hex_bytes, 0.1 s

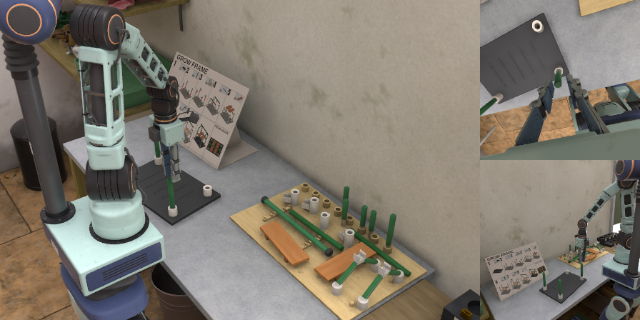R -213 988 1414, 1 100 1, 58 0 -82, 29. Base. Camera 2012, -1 56 83, 100 1 0

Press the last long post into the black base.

8A58CC7DA800800800C9C800800800
